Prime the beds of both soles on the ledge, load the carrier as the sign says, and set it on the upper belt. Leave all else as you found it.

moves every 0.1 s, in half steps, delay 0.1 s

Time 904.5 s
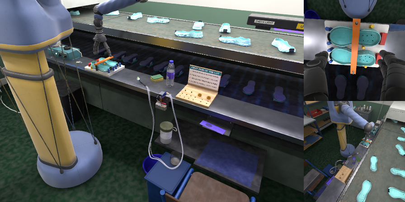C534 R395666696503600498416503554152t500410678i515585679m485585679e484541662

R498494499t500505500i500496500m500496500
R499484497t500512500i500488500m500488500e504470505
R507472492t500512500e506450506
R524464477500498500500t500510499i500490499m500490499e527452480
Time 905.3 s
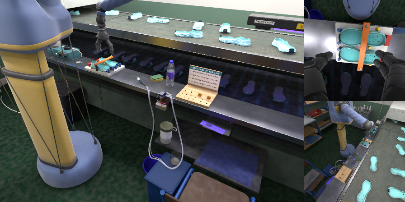C534 R405659688503600499414503551121t500426677i515569678m485569678e493530653

R600506425500490500500t500508500i500488500m500488500e575496366
R592506431500490500500t500508500i500488500m500488500e564504364
R583506436500492500500t500509500i500488500m500488500
R587506436500492500500t500509500i500488500m500488500
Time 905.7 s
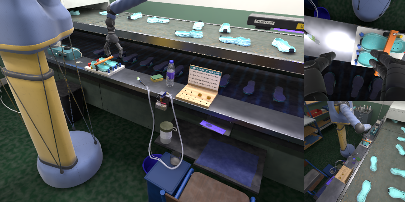C534 R426661672502600500410502544097t500435677i515554678m485555678e508529626

R598510433500490500500t500509500i500488500m500488500
R606510430500490500500t500510500i500488500m500488500e538480350
R607510428500490500500t500510500i500488500m500488500
R604510429500490500500t500511500i500488500m500488500
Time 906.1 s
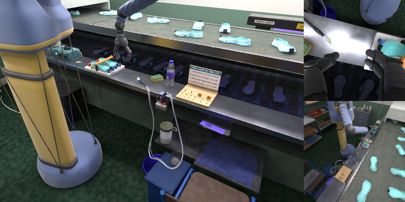C534 R447663658502600500407502538072t500446677i515540678m485540678e517527597

R603510424501490498500t500512500i500495500m500495500
R597510418501490498500t500512500i500495500m500495500
R588510409500490500500t500512500i500497500m500496500
R580508402500490500500i500499500m500499500
